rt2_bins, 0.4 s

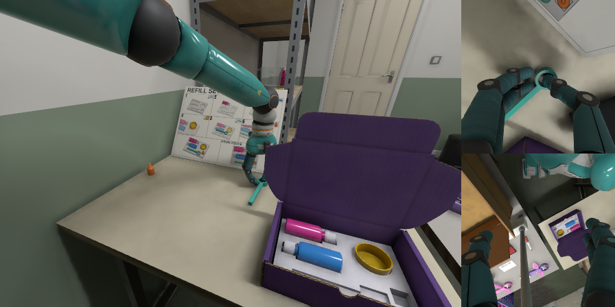R 230 -191 470, 2 19 -98, -1 98 19, 126, tips 0 -75 146, 12 74 147, -12 74 147. L 583 362 22, 1 0 -100, 86 -50 1, 12, tips 0 15 146, 12 -14 147, -12 -14 147. Base. Head 46 24. Camera 173 66 325, 64 66 -40, 72 -70 0

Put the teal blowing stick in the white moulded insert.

0 128 128 128 128 128 128 0 128 128 128 128 128 128 128 128 128 128 128 126 128 128 128 231 128 128 128 128 128 128 128 128 128 128 128 128 128 128
